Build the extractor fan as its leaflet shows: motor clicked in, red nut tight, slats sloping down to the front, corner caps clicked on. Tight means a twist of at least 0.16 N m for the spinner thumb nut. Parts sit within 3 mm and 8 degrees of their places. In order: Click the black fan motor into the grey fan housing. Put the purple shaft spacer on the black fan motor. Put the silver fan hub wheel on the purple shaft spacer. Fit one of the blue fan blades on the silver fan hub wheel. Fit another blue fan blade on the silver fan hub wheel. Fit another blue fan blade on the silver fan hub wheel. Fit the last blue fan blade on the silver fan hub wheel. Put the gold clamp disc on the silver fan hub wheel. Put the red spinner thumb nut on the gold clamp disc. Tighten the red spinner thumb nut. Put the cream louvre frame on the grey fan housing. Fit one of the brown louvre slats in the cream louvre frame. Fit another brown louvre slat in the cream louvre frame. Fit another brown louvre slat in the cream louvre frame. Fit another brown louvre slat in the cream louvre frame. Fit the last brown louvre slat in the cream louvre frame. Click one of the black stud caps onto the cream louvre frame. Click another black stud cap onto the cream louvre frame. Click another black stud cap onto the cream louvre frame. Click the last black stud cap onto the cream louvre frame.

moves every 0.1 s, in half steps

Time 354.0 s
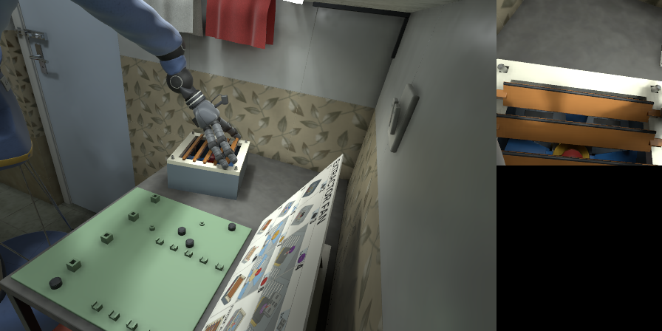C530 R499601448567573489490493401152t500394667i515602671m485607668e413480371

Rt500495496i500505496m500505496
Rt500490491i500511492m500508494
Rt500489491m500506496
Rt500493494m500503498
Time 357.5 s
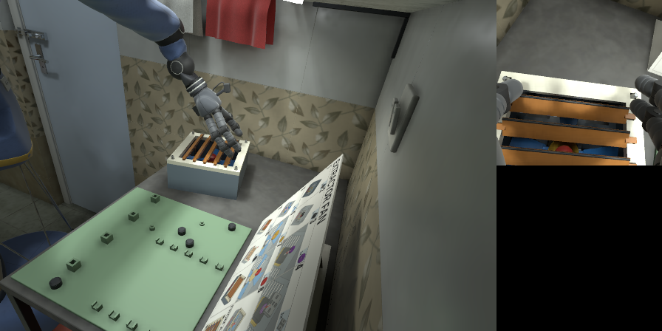C530 R499592445564576489491493401124t500425677i515571678m485571678e407478366

R501492469501500510500t500506500i500488500m500488500
R501494466500500511500t500507500i500488500m500489500
R499494465501500513500t500507500i500488500m500489500
R499494465501500513500t500508500i500488500m500488500
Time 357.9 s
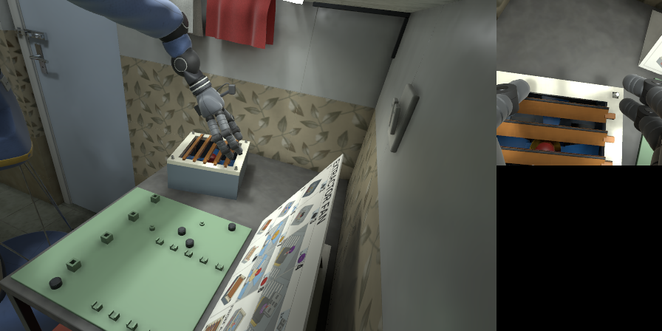C530 R500591438557581490492494401103t500432677i515557678m485558678e403482358

R498496463501500513500t500509500i500488500m500488500
R499496465503500511500t500509500i500488495m500488498
R501496463503500511500t500509500i500488490m500488492
R499496465501500513500t500509500i500487483m500488486
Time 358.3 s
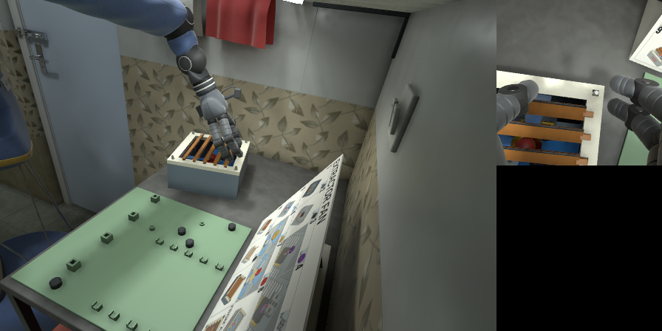C530 R500592429549587492493495400076t500443677i515541671m485542674e400486351

R499496465501500513500t500509499i500489486m500488484
R501496466501500513500t500511495i500489492m500490489
R501498463501500513500t500512490i500490498m500490495
R499498465501500513500t500512486i500494500m500491499
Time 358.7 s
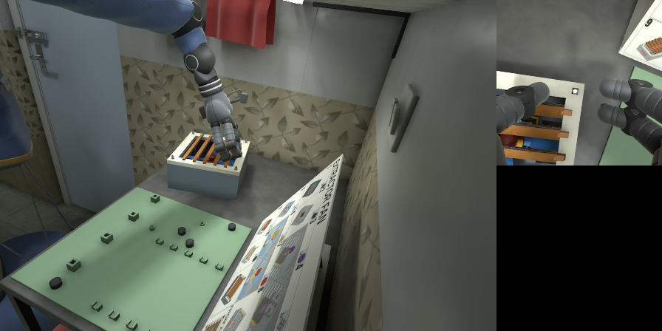C530 R501592421540591493494495400049t500457670i515528661m485529660e398488347

R499498465501500513500t500512486i500495499m500495499
R499496465503500511500t500510491i500497500m500496500
R499496465503500511500t500508496
R501496463501500513500t500506499i500499500
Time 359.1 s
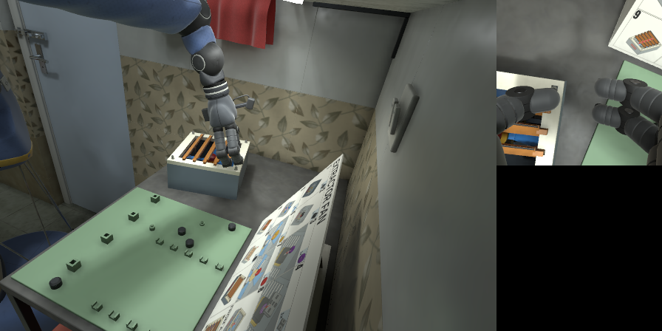C530 R501592413532595495494497400032t500469659i515524660m485524660e396490344

R501498463501500513500t500505500
R499500465501500513500t500504500
R499498465501500513500e500486511
R501500466500500511500e497468523
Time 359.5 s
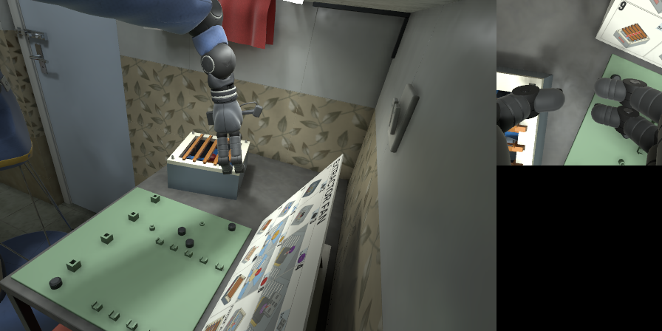C530 R502593406523597496495497400028t500474659i515524660m485524660e396488345

R499502467501500510500e502480517
R501506469503500511500
R499514470501498510500
R499520473501498507500
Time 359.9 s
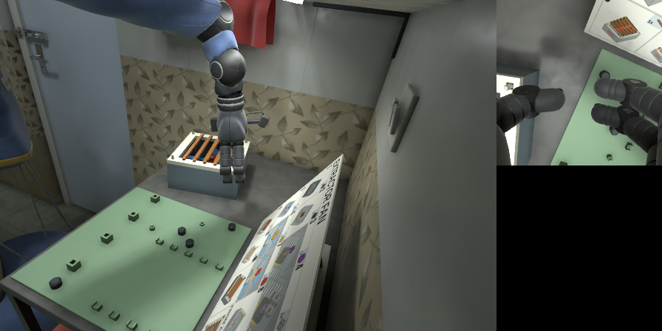C530 R502596399514599497496498400028t500474659i515524660m485524660e396485347

R499522479501500507500
R499524482501500507500
R499528484500500506500
R499528484501500504500
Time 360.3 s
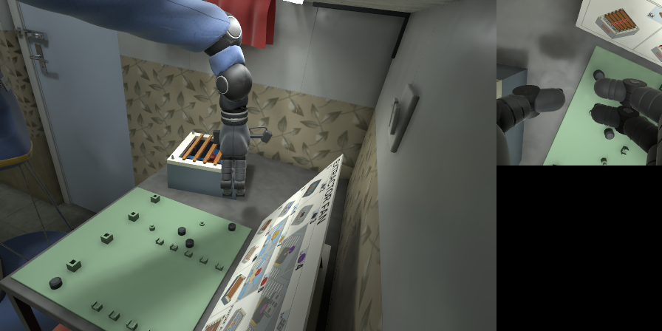C530 R502602395509600498496499400028t500474659i515524660m485524660e398488347

R498528486501500504500
R498528486501500504500
R498530486498500504500
R499528487498500504500
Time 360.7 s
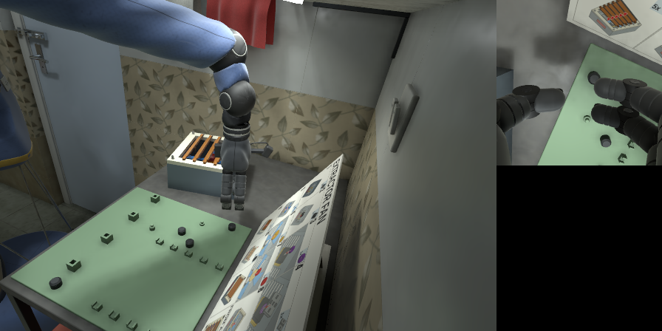C530 R502610391505600499496499400028t500474659i515524660m485524660e401492347

R499526487501500504500
R499526487501500504500
R497524489
R499522490500500503500
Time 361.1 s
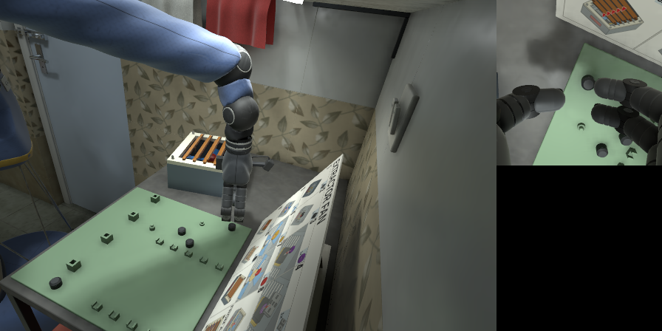C530 R503616388502600499496500400028t500474659i515524660m485524660e403495347

R497516491
R497514494501500501500
R496510496501500501500
R497506497
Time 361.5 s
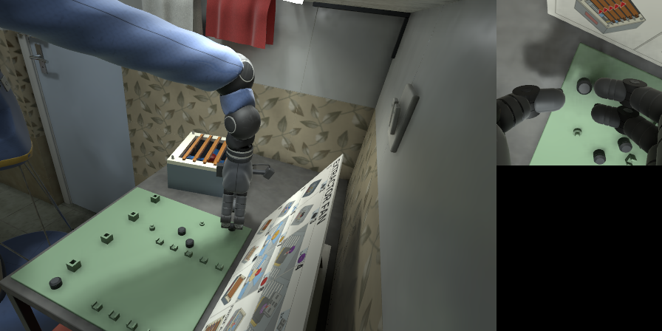C530 R503620387500600500496500400028t500474659i515524660m485524660e405497346

R499502499
hold
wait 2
R496504498
R496514498
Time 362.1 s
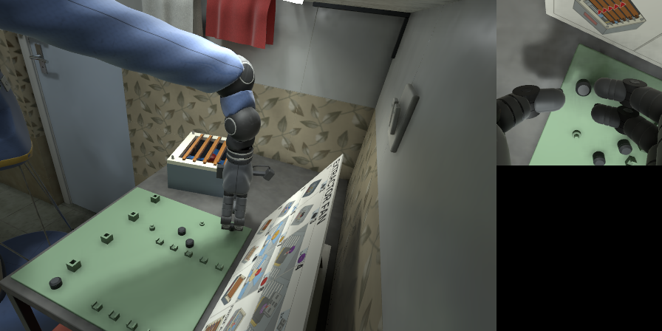C530 R503621387500600500496500400028t500474659i515524660m485524660e405498346

R496524498
R496528498
R496520498
R497508500500500500500
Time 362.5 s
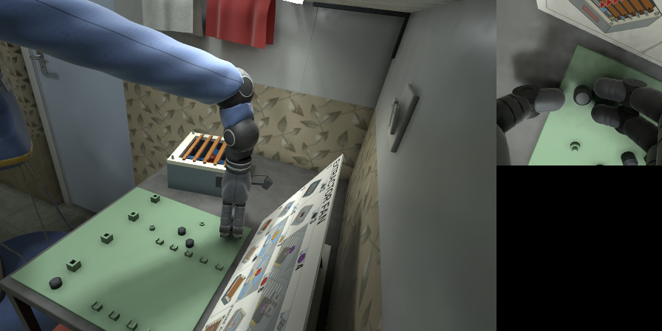C530 R502627386500600500496500400028t500474659i515524660m485524660e406501346

hold
hold
Rt500503500i500496500m500496500
Rt500504500i500495500m500495500
R497498500t500504500i500495500m500495500
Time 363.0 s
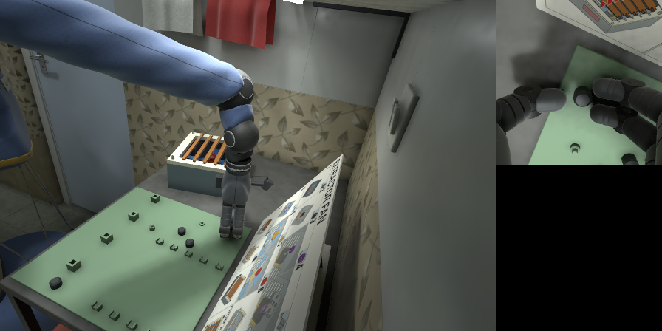C530 R502627386500600500496500400023t500476659i515521660m485521660e406501346

Rt500504500i500495500m500495500
Rt500503500i500495500m500495500
Rt500503500i500495500m500495500
Rt500504500i500495500m500495500
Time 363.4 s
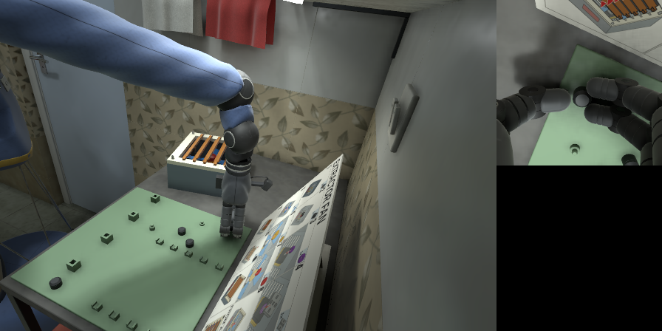C530 R502627386500600500496500400013t500480659i515516660m485516660e406501346

Rt500504500i500495500m500495500
Rt500504500i500495500m500495500
Rt500501499i500499499m500499499
Rt500503497i500498498m500497498
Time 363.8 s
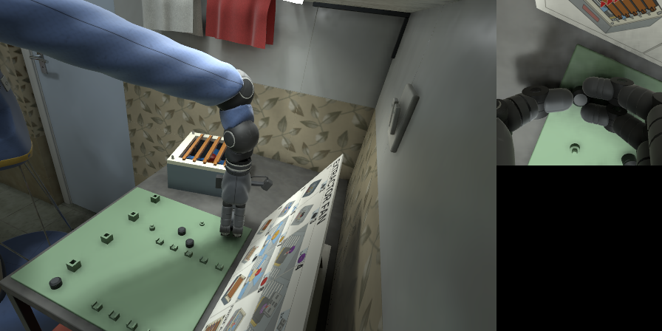C530 R502627386500600500496500400008t500482659i515513661m485513661e406501346

Rt500506495i500496496m500495496
Ri500495497
Rt500507497i500494498m500494497
Ri500494498
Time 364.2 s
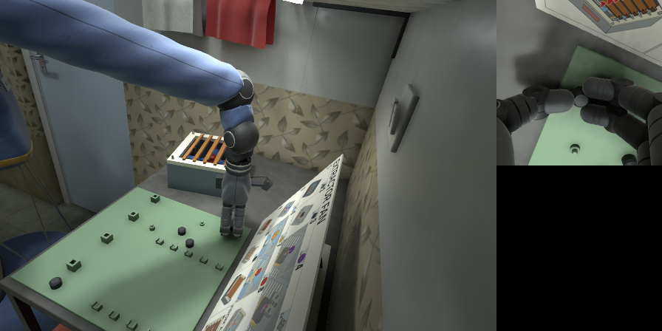C530 R502627386500600500496500400007t500483657i515512660m485512660e406501346

hold
Ri500494497
hold
R497496500
R497492500
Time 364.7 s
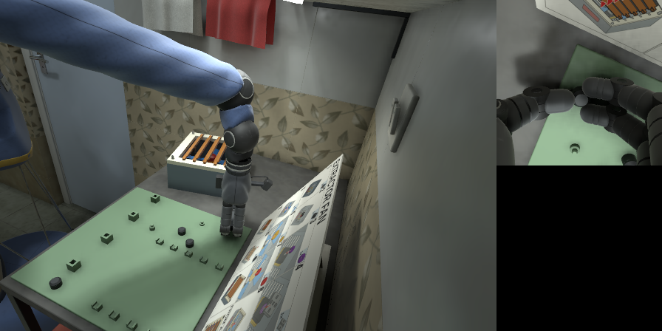C530 R502627386500600500496500400006t500484658i515512660m485512660e406501346

R496486501
R493478504
R484466512
R475456521
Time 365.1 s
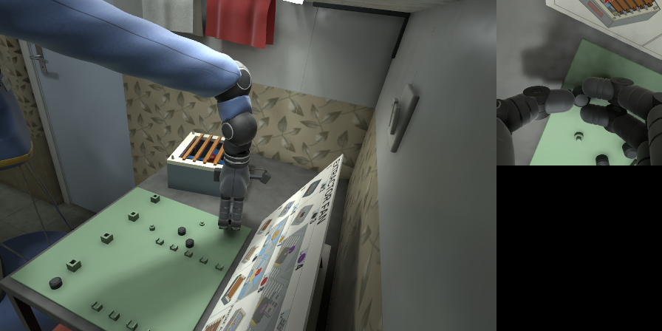C530 R500622388500600500496500400006t500484658i515512660m485512660e405499346

R462446533500498500500
R451440544e479478495
R442438552e476478495
R435442559500498503500e476474498
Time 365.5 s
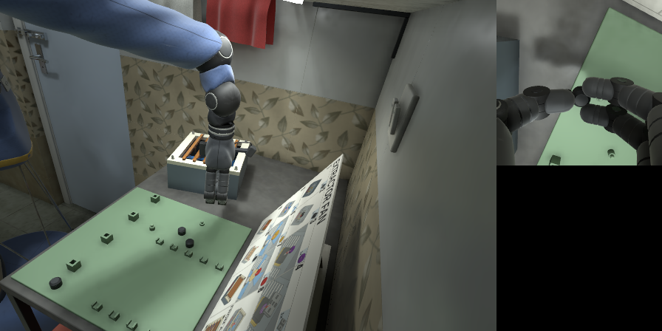C530 R491611396501600500497500400006t500484658i515512660m485512660e398492344

R431446563500496503500e479476498
R428450566501496501500e476456512
R425462569e474444522
R423468570501498501500e480462516
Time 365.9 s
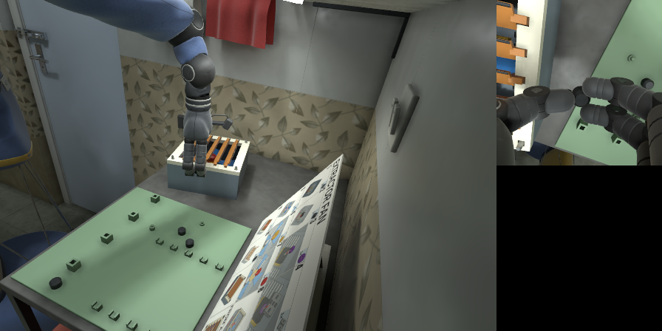C530 R474600413501600500499500400006t500484658i515512660m485512660e391481346

R423476570501496501500e489486505
R426484568
R435492559503498503500
R445498552t500505498i500493496m500494497
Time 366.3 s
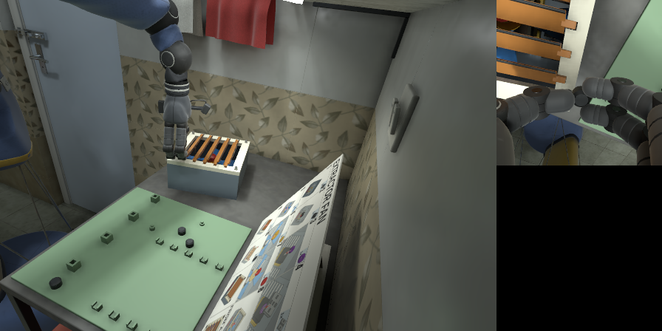C530 R459598426501600500502500400006t500484658i515512660m485512660e388478347

R459504539501498501500
R473506523
R486504511
R494502506
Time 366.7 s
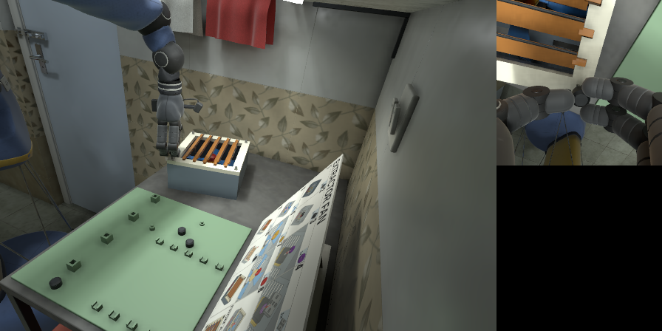C530 R454600431501600500502500400006t500484658i515512660m485512660e389478348

R497500503501500501500
hold
hold
R494500500497500500500t500510495i500490494m500491495
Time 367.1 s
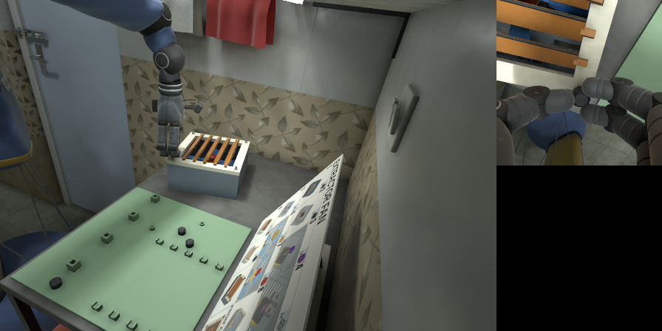C530 R454600431500600500502500400006t500484658i515512660m485512660e390479348

R496504498494500500500t500515492i500486491m500487493
R497506500
R497508500t500516491i500484490m500486492
R496508498m500487493
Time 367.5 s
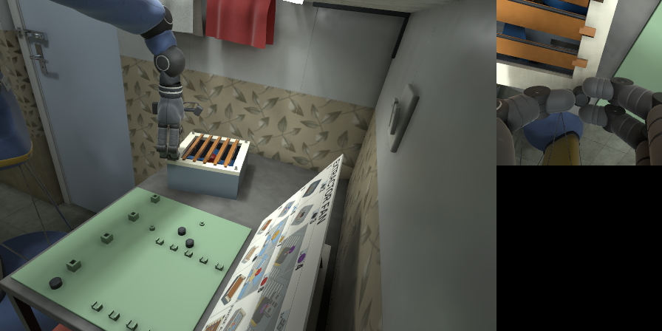C530 R454602431500600498502498400005t500484658i515512660m485510659e391478349

R497508500
R497508500t500514492i500485491m500489494
R497508500
R497508500t500512494i500487492m500491496
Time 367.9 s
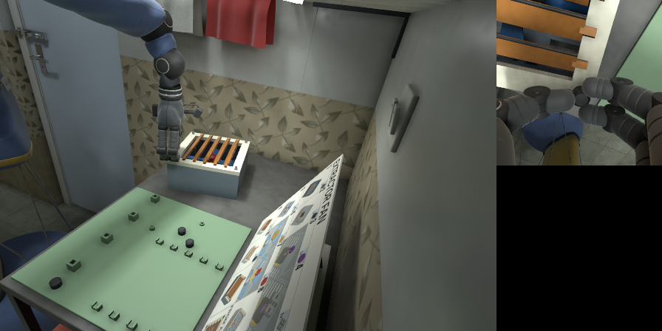C530 R454604431500600498502498400005t500484658i515512660m485510659e392479349

R497510500t500514493i500486491m500490495
R497510500t500515491i500484490m500489494
Rt500516491m500488494
R499504499
R497498500
R497494500
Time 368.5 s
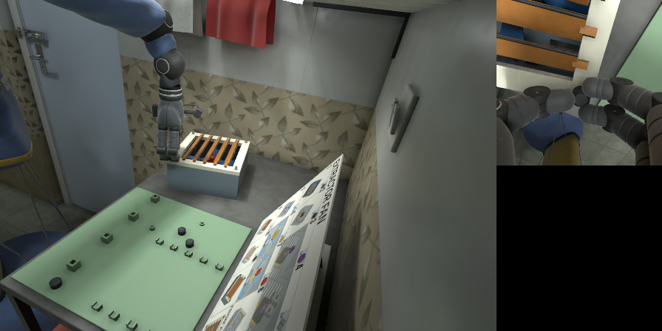C530 R454604431500600498502498400005t500484659i515512660m485510659e392479349

R497490500
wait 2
Rt500512493i500487492m500491495
Rt500504498i500495498m500497499
Rt500499500i500501500m500501500
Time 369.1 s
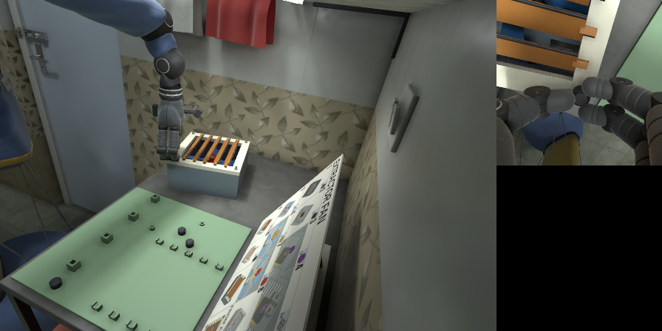C530 R454603431500600498502498400005t500484659i515512661m485510660e392479349

R499494499t500498500i500502500m500502500
Rt500496500i500504500m500504500
R497498500t500495500i500505500m500505500
Rt500490500i500510499m500514500
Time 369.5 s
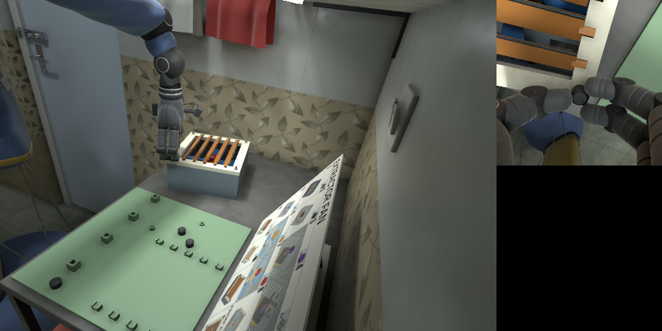C530 R454603431500600498502498400011t500480659i515515661m485513660e392479349

Rt500494500m500511500
Rt500497500m500508500
Rm500502500
hold
hold
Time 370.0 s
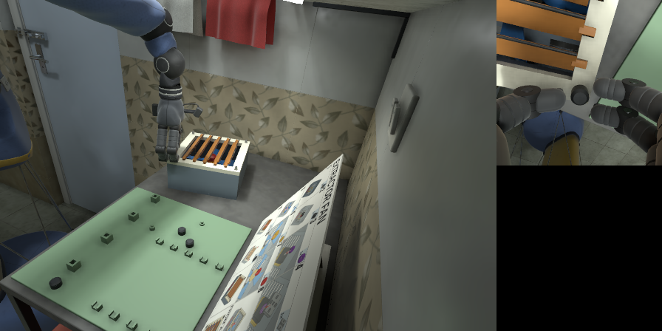C530 R454603431500600498502498400026t500475659i515523660m485523660e392479349

hold
R497494500
hold
R497492500
R497492500
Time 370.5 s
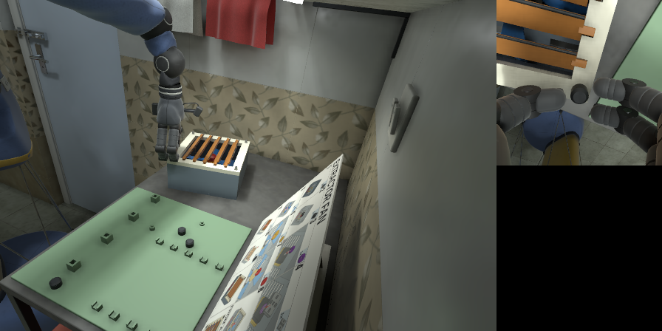C530 R454602431500600498502498400026t500475659i515523660m485523660e391479349

R496486496
R493480490500504500500i500501500m500501500
R486474474500510500500
R480476456500514500500
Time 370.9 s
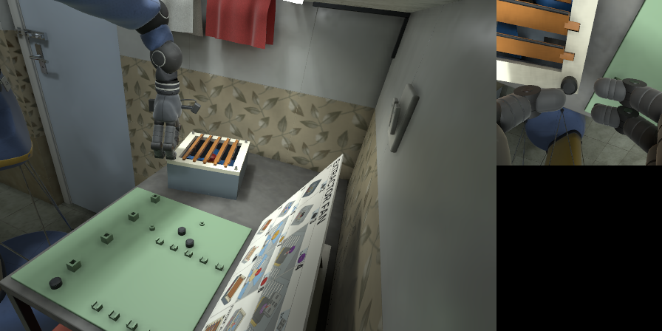C530 R452598426500600498497498400027t500475659i515524660m485524660e388478347

R470486434500522500500
R467498419500528500500
R461508407500532500500
R458516404499534499500
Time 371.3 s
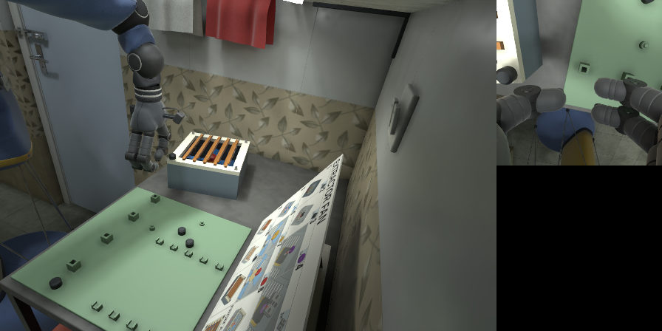C530 R445599407500600500475500403027t500475659i515524660m485524660e373480335

R460520403499534499500
R460522403499534501500
R460524403499534501500
R460526403497534500500
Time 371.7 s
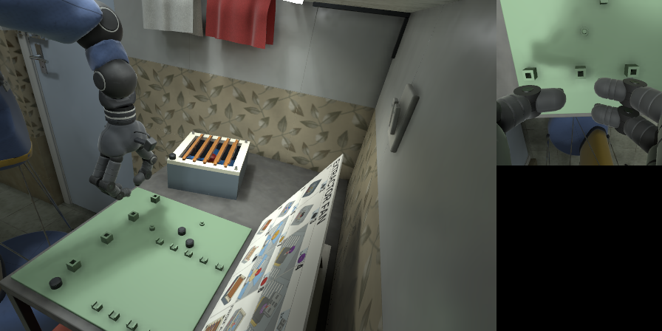C530 R437605386500600500451500413027t500475659i515524660m485524660e355482326

R460524403497534500500
R460524403500534500500
R460524403500532500500
R460526403499532499500
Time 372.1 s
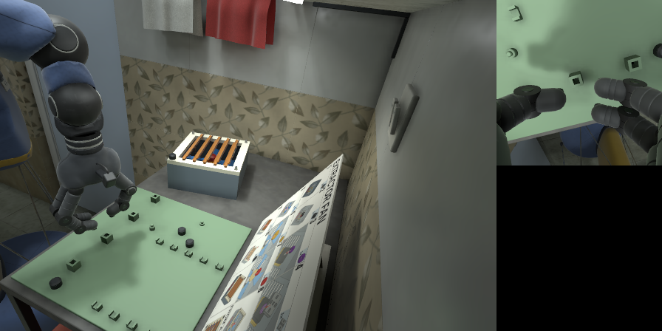C530 R429611363500600500430500428027t500475659i515524660m485524660e338483321

R463528406497534500500
R463528409499532501500
R468524420500528500500
R472522430499524499500
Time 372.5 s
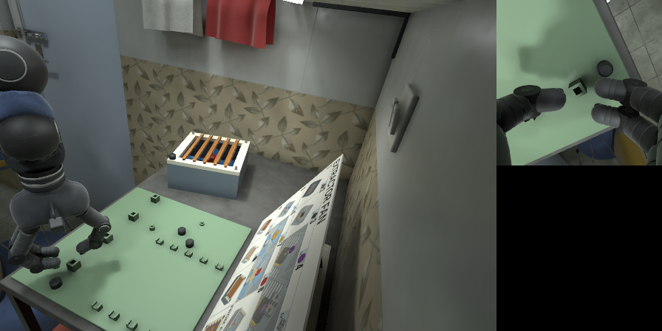C530 R421618344500600501415500447027t500475659i515524660m485524660e325484318

R479516449497518500500
R487510469497512500500
R495504486497506500500
R496500496
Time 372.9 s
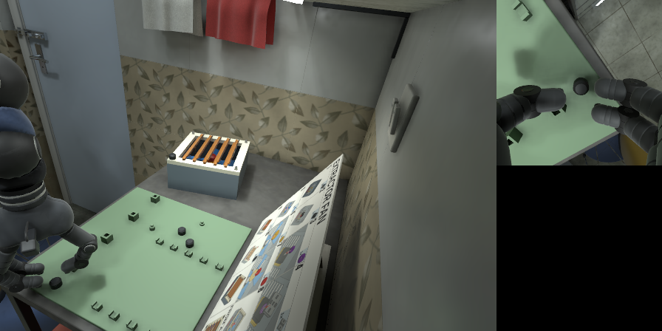C530 R419620337500600500412500453027t500475659i515524660m485524660e321485317

hold
hold
hold
R501498501
hold
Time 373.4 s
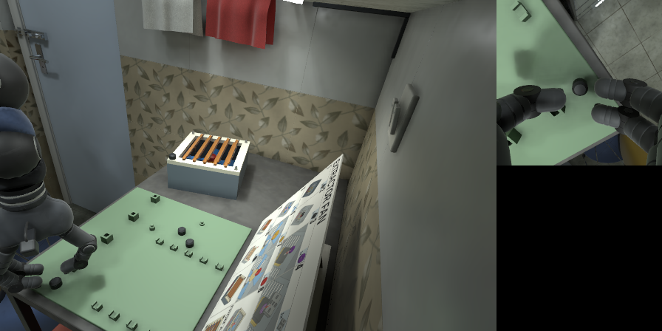C530 R419620337500600500412500453027t500475659i515524660m485524660e321485317

R501506501
R503514503
R503522503
R501526501
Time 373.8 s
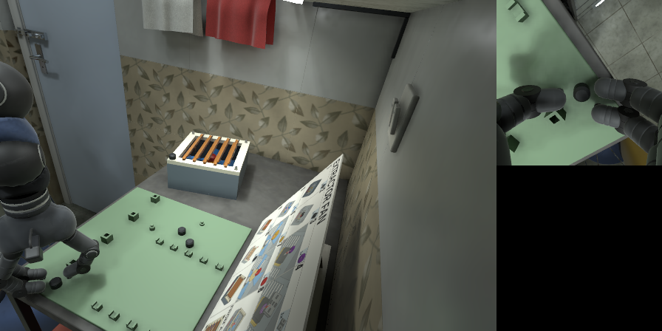C530 R419624337500600500412500453027t500475659i515524660m485524660e323487317

R500520503
R500508503
R500500503
hold
Rt500505500i500495500m500496500
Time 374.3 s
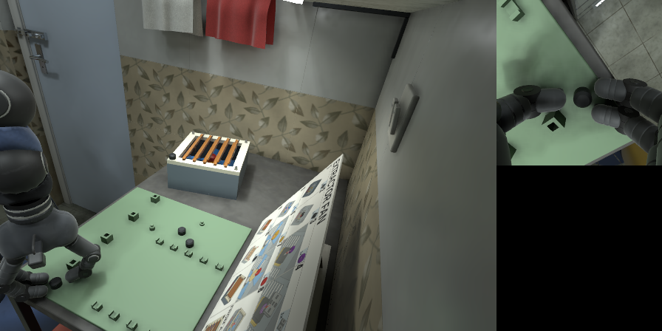C530 R419627337500600500412500453027t500475659i515524660m485524660e325488316

Rm500495500
Rt500505500i500494500m500495500
Rt500503500i500494500m500495500
Rt500503500i500494500m500495500
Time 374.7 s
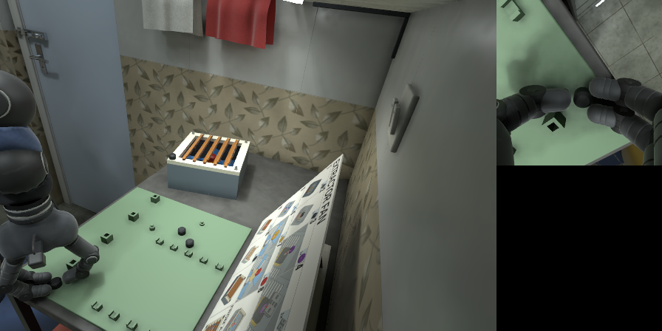C530 R419627337500600500412500453016t500480659i515518661m485519660e325488316

Ri500494500m500495500
Rt500503500i500494500m500495500
Rt500504500i500494500m500495500
Rt500500499i500499499m500499499
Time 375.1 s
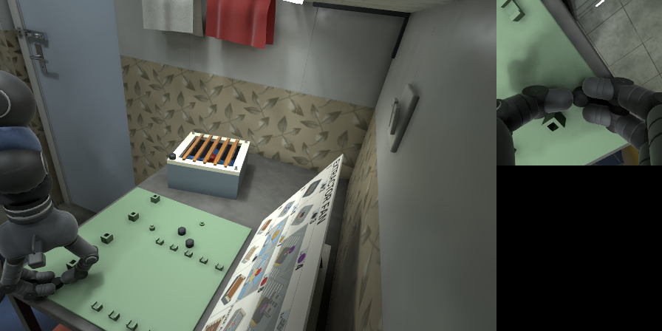C530 R419627337500600500412500453008t500483660i515512661m485514661e325488316

Rt500502497i500498498m500498498
Rt500505496i500497497m500496497
Rt500507496i500496497m500495497
hold
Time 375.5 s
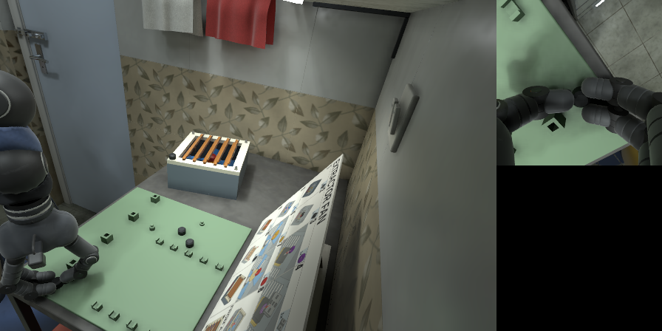C530 R419627337500600500412500453007t500484658i515511660m485514660e325488316

Rt500506497i500495497m500494497
Ri500494498
hold
hold
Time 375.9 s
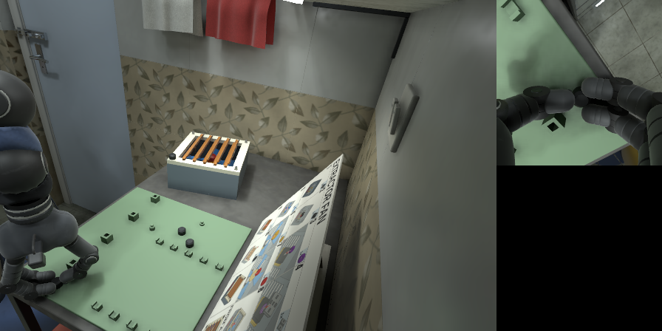C530 R419627337500600500412500453006t500484658i515511660m485514660e325488316

hold
hold
R500500506
hold
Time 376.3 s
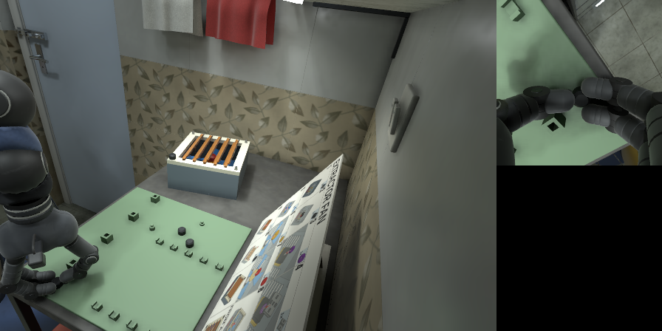C530 R419627337500600500412500453006t500484658i515511660m485513660e325488316

hold
hold
R500498503
R500496503
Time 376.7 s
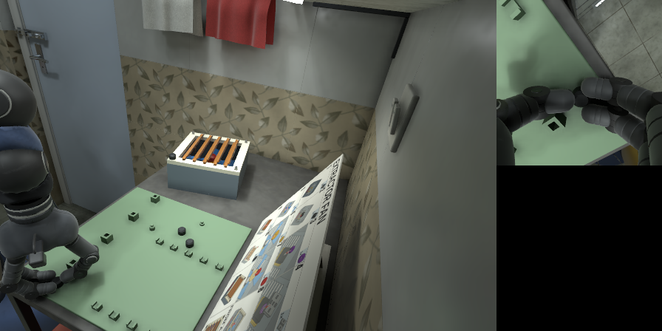C530 R419627337500600500412500453006t500484658i515511660m485513660e325488316

R501488504
R503478506
R510466513500498500500
R521460525500496500500e517496503
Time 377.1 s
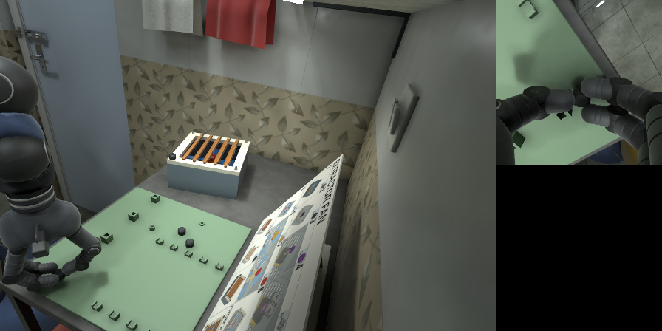C530 R421621339500600500412500452006t500484658i515511660m485513660e325486317

R539460541500494500500e538500502
R552462555500490500500e558500506
R563468567501486501500
R570474574501486501500
